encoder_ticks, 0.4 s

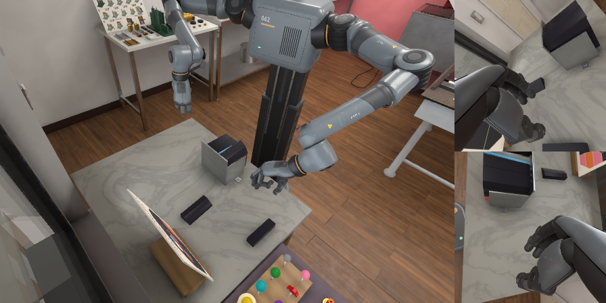R joints 38 87 -58 135 71 -68 22, 403 -257 216, -38 -32 -87, 68 53 -50, 37, tips 17 20 123, 26 74 124, 6 73 124, -13 40 66. L joints 68 73 -87 96 129 -35 -73, 576 224 184, 16 -4 -99, -15 99 -7, 45, tips 17 -16 124, 26 -78 124, 6 -78 125, -13 -40 67. Torso joints 853. Base. Camera 1121 370 854, -63 -35 -69, -54 84 6
2477,3036,1392,3586,2853,1276,2298,37,17,20,123,26,74,124,6,73,124,-13,40,66,2821,2878,1060,3139,3518,1645,1213,45,17,-16,124,26,-78,124,6,-78,125,-13,-40,67,853,0,0,2048

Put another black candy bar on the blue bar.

2479,3038,1394,3587,2857,1275,2297,37,17,20,123,26,74,124,6,73,124,-13,40,66,2735,2762,1115,2920,3562,1508,947,46,17,-15,124,26,-78,125,6,-78,125,-13,-40,67,851,0,0,2048
